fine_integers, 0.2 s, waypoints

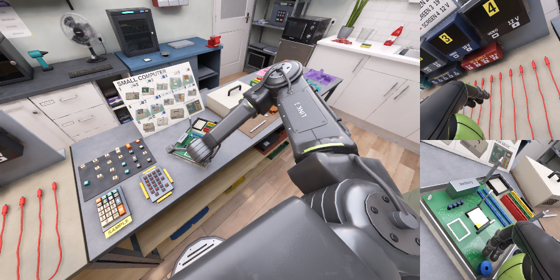R 431 -174 37, -1 0 -100, 84 -54 -1, 28, tips 15 25 124, 24 68 125, 6 68 125, -10 41 66, -21 39 59. L 349 471 219, 0 0 -100, -82 -57 1, 96, tips 15 12 123, 21 -106 124, 4 -106 125, -13 -107 122, -28 -104 102. Base. Head -28 48. Camera 92 -34 571, 59 -32 -74, -47 -88 0
43094,-17419,3718,-27504,-15051,112,2759,1505,2546,12425,2359,6778,12508,624,6830,12481,-985,4075,6629,-2105,3945,5930,34884,47071,21872,27754,-14588,-24,9600,1505,1197,12309,2109,-10565,12424,400,-10619,12530,-1252,-10690,12154,-2812,-10437,10222,0,0,0,-4900,8366

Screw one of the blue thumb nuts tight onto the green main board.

43140,-17449,3734,-24840,-19192,-47,2706,1473,2595,12376,2359,6773,12508,621,6886,12482,-987,4075,6635,-2163,3946,5947,34874,46992,21946,27775,-14595,-25,9600,1501,1195,12310,2112,-10563,12425,400,-10617,12531,-1257,-10691,12154,-2816,-10435,10223,-1,19,-1,-4895,8366
